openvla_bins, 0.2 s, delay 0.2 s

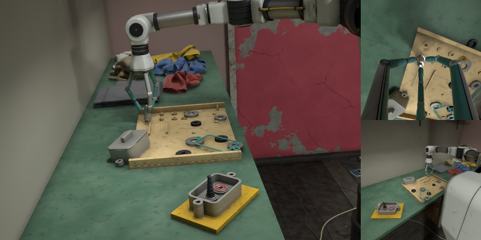R -122 -42 1617, 8 93 37, 98 -1 -17, 30, tips 0 -22 200, 19 11 199, -18 11 199. Base. Camera 608, -8 -93 -37

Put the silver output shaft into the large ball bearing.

128 128 128 128 128 128 24 128 131 128 126 127 128 130 127 128 128 128 128
